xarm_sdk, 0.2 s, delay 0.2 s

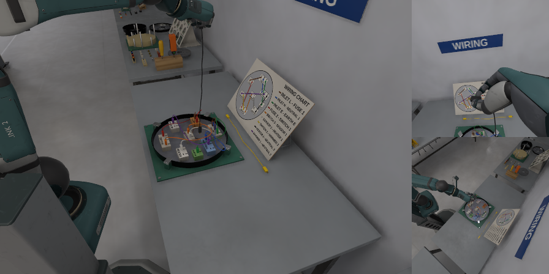R 482 -380 540, 74 0 -67, -1 -100 0, 2, tips 15 36 124, 16 60 125, 6 45 63. Base. Camera -326 -385 766, 76 -1 -65, -2 -100 0
arm.set_servo_cartesian([482.4, -380.4, 540.5, -179.9, -47.9, -0.5])
arm.set_gripper_position(14)
arm.move_thumb(15.1, 35.9, 123.6)
arm.move_index(16.2, 59.9, 125.5)
arm.move_middle(6.2, 45.2, 63.5)
base.move(0.0, 0.0, 0.0)

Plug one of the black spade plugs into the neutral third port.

arm.set_servo_cartesian([481.9, -379.1, 541.3, -180.0, -47.9, -0.5])
arm.set_gripper_position(0)
arm.move_thumb(15.8, 41.5, 122.1)
arm.move_index(17.0, 54.2, 123.9)
arm.move_middle(6.2, 45.3, 63.1)
base.move(-101.1, -3.2, 4.0)
